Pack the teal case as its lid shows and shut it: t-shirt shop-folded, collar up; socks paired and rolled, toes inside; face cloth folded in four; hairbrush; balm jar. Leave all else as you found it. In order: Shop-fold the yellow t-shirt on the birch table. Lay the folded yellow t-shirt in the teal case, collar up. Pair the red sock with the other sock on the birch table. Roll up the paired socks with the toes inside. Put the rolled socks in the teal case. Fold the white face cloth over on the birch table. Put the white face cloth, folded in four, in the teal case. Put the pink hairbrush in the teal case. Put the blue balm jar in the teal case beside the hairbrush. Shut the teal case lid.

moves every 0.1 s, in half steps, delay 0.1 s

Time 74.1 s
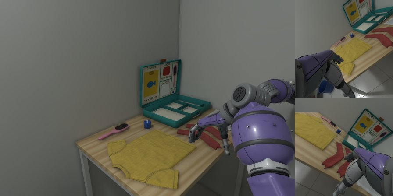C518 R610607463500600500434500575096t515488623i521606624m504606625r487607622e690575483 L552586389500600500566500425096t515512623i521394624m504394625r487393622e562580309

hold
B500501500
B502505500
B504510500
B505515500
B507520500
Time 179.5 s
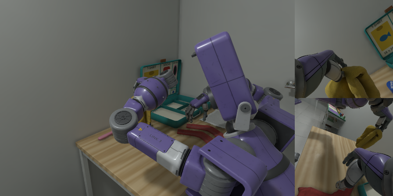C518 R566605478500600500402500480061t515509625i521585626m504585625r487586622e659580482 L491570485463585538559553439000t513452621i525444626m502443626r487450622e480569396

hold
hold
hold
hold
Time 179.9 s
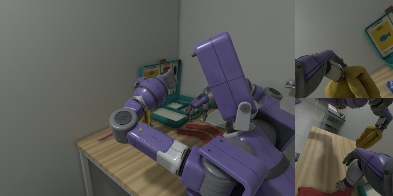C518 R566605478500600500402500480061t515509625i521585626m504585625r487586622e659580482 L491570485463585538559553439000t513452621i525444626m502443626r487450622e480569396

hold
hold
hold
hold
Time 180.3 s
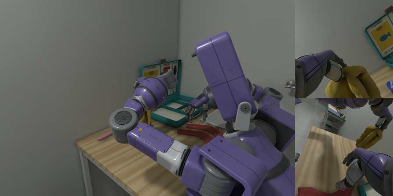C518 R566605478500600500402500480061t515509625i521585626m504585625r487586622e659580482 L491570485463585538559553439000t513452621i525444626m502443626r487450622e480569396

hold
hold
hold
hold
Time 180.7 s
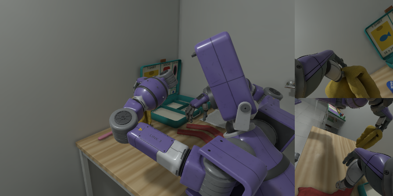C518 R566605478500600500402500480061t515509625i521585626m504585625r487586622e659580482 L491570485463585538559553439000t513452621i525444626m502443626r487450622e480569396

hold
hold
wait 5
B500497500
B502490500
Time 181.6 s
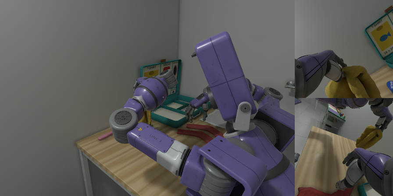C518 R566605478500600500402500480061t515509625i521585626m504585625r487586622e659580482 L491570485463585538559553439000t513452621i525444626m502443626r487450622e480569396

B504482500
B505477500
B505477500
B504482500
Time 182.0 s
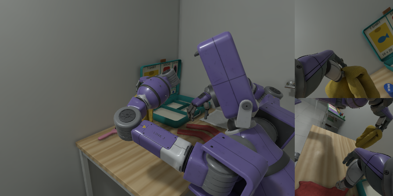C518 R571605484500600500402500480061t515509625i521585626m504585625r487586622e665580490 L496570492463585538559553439000t513452621i525444626m502443626r487450622e485569403

B502491500
hold
B500500500
B500499500
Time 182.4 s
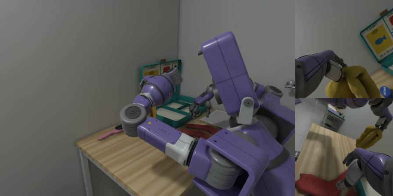C518 R573605487500600500402500480061t515509625i521585626m504585625r487586622e666580492 L498570495463585538559553439000t513452621i525444626m502443626r487450622e487569405

B501497500
B501496500
B501495500
B501494500
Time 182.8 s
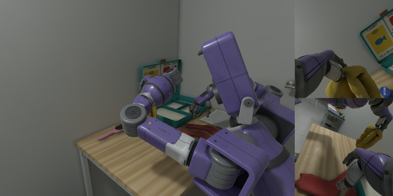C518 R573605488500600500402500480061t515509625i521585626m504585625r487586622e667580493 L499570496463585538559553439000t513452621i525444626m502443626r487450622e487569406

B501494500
B502493500
B502492500
B502492500
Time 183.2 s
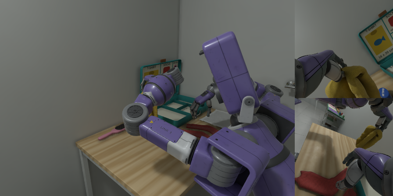C518 R575605490500600500402500480061t515509625i521585626m504585625r487586622e668580495 L500570498463585538559553439000t513452621i525444626m502443626r487450622e489569408

B502491500
B502491500
B502490500
B502490500
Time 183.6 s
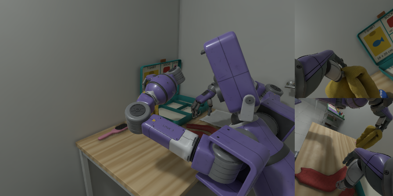C518 R578605494500600500402500480061t515509625i521585626m504585625r487586622e671580499 L503570501463585538559553439000t513452621i525444626m502443626r487450622e492569412

B502489500
B502490500
B502490500
B503490500
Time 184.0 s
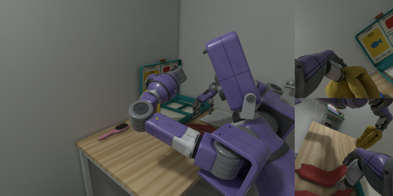C518 R580605497500600500402500480061t515509625i521585626m504585625r487586622e673580502 L506570504463585538559553439000t513452621i525444626m502443626r487450622e494569415

B503489500
B502489500
B502490500
B502490500
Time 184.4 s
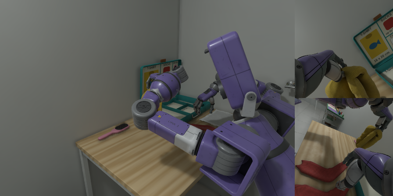C518 R583605501500600500402500480061t515509625i521585626m504585625r487586622e677580506 L509570509463585538559553439000t513452621i525444626m502443626r487450622e497569420

B502490500
B502491500
B502492500
B502493500
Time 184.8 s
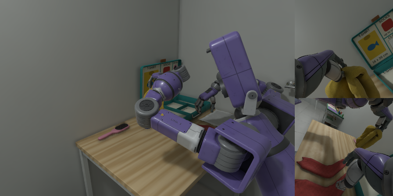C518 R586605505500600500402500480061t515509625i521585626m504585625r487586622e679580509 L511570512463585538559553439000t513452621i525444626m502443626r487450622e500569423

B502493500
B501493500
B501494500
B501495500
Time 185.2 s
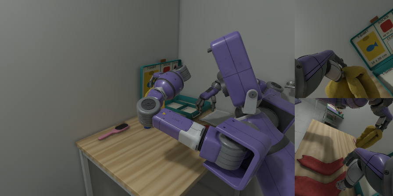C518 R587605507500600500402500480061t515509625i521585626m504585625r487586622e681580512 L513570515463585538559553439000t513452621i525444626m502443626r487450622e502569425

B501496500
B501497500
B500498500
hold
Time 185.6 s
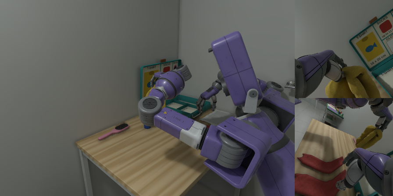C518 R588605508500600500402500480061t515509625i521585626m504585625r487586622e681580513 L514570516463585538559553439000t513452621i525444626m502443626r487450622e502569426

hold
hold
hold
hold
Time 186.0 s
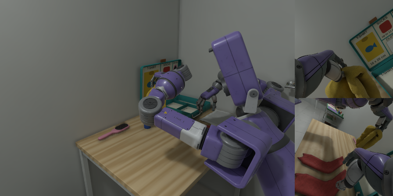C518 R588605508500600500402500480061t515509625i521585626m504585625r487586622e682580513 L514570516463585538559553439000t513452621i525444626m502443626r487450622e502569426

hold
hold
hold
hold
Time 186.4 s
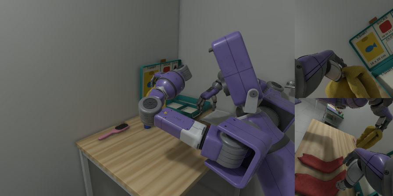C518 R588605508500600500402500480061t515509625i521585626m504585625r487586622e682580513 L514570516463585538559553439000t513452621i525444626m502443626r487450622e502569426

hold
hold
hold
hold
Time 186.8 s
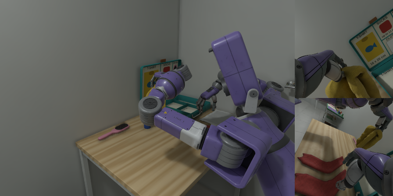C518 R588605508500600500402500480061t515509625i521585626m504585625r487586622e682580513 L514570516463585538559553439000t513452621i525444626m502443626r487450622e502569426

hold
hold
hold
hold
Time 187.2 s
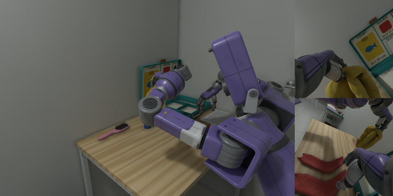C518 R588605508500600500402500480061t515509625i521585626m504585625r487586622e682580513 L514570516463585538559553439000t513452621i525444626m502443626r487450622e502569426

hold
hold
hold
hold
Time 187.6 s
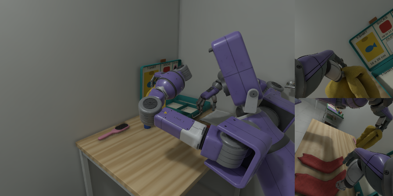C518 R588605508500600500402500480061t515509625i521585626m504585625r487586622e682580513 L514570516463585538559553439000t513452621i525444626m502443626r487450622e502569426

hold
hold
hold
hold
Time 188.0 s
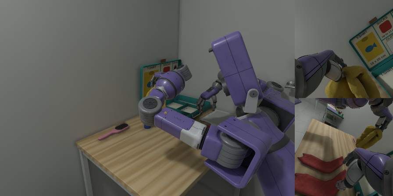C518 R588605508500600500402500480061t515509625i521585626m504585625r487586622e682580513 L514570516463585538559553439000t513452621i525444626m502443626r487450622e502569426

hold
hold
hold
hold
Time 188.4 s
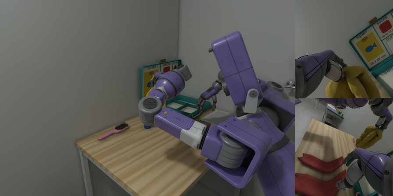C518 R588605508500600500402500480061t515509625i521585626m504585625r487586622e682580513 L514570516463585538559553439000t513452621i525444626m502443626r487450622e502569426

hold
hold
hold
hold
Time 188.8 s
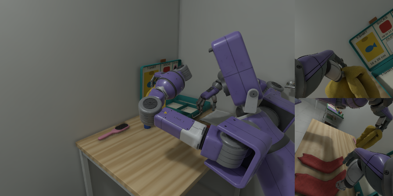C518 R588605508500600500402500480061t515509625i521585626m504585625r487586622e682580513 L514570516463585538559553439000t513452621i525444626m502443626r487450622e502569426

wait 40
B501502500
B506508500
B511517500
B516524500
B519529500
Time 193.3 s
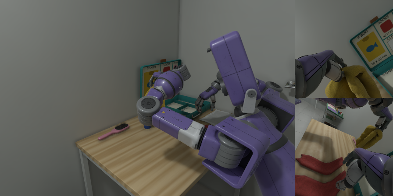C518 R583605508500600500402500480061t515509625i521585626m504585625r487586622e674580512 L509570515463585538559553439000t513452621i525444626m502443626r487450622e495569425

B520529500
B517526500
B513519500
B507511500
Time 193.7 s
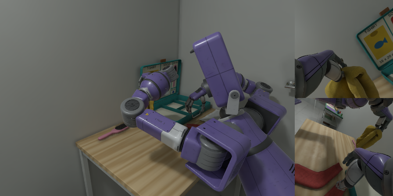C518 R568605506500600500402500480061t515509625i521585626m504585625r487586622e661580510 L494570513463585538559553439000t513452621i525444626m502443626r487450622e482569423

B502503497
B500499487
B500499471
B500500456
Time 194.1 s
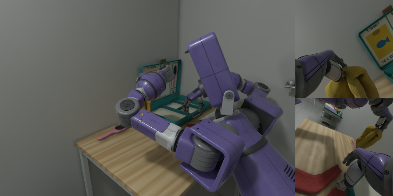C518 R568605506500600500402500482061t515509625i521585626m504585625r487586622e662580509 L494570514464585539558553438000t513452621i525444626m502443626r487450622e481569425

B500500444
B500500435
B500500431
B500500430
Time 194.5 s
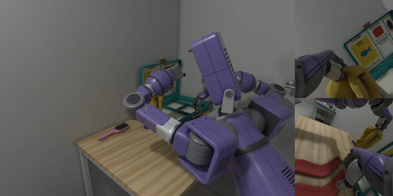C518 R590605509500600500400500500061t515509625i521585626m504585625r487586622e685580493 L518570532471585545546553429000t513452621i525444626m502443626r487450622e491569449

B500500435
Li494522489 B500500441
B500500454
Lt507474485 B500500467
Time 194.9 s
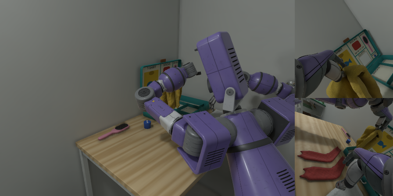C518 R611605509500600500402500519061t515509625i521585626m504585625r487586622e700580476 L545570544480585549531553421000t512452621i524444626m502443626r487450622e502569467

B500500483
Li496523489
hold
hold
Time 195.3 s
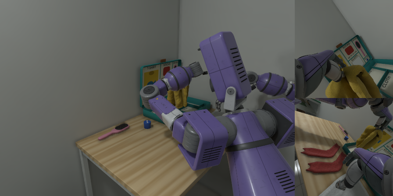C518 R617605508500600500403500523061t515509625i521585626m504585625r487586622e703580473 L552570546482585550528553420000t511452621i523443626m502442626r487450622e504569470

hold
hold
hold
hold
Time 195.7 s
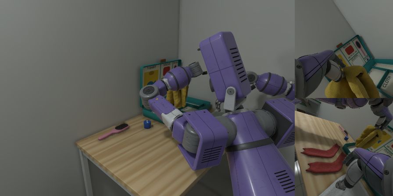C518 R616605508500600500403500523061t515509625i521585626m504585625r487586622e703580473 L552570546482585550528553420000t511452620i522443626m502442626r487450622e504569470

hold
hold
hold
hold
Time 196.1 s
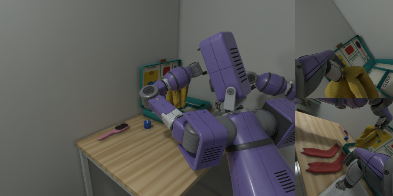C518 R616605508500600500403500523061t515509625i521585626m504585625r487586622e703580473 L552570546482585550528553420000t511452620i522443626m502442626r487450622e504569470

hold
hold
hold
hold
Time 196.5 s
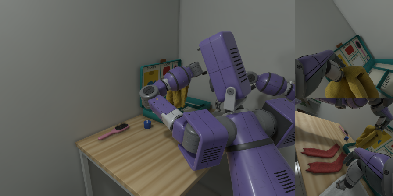C518 R616605508500600500403500523061t515509625i521585626m504585625r487586622e703580473 L552570546482585550528553420000t511452620i522443626m502442626r487450622e504569470

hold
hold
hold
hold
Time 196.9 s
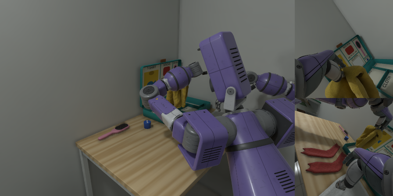C518 R616605508500600500403500523061t515509625i521585626m504585625r487586622e703580473 L552570546482585550528553420000t511452620i522443626m502442626r487450622e504569470

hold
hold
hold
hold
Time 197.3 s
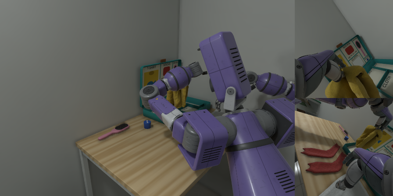C518 R616605508500600500403500523061t515509625i521585626m504585625r487586622e703580473 L552570546482585550528553420000t511452620i522443626m502442626r487450622e504569470

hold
R503500499 L490500511500496500500
R506500496500502500500 L481500520500492500500
R509498496 L478502525500490500500
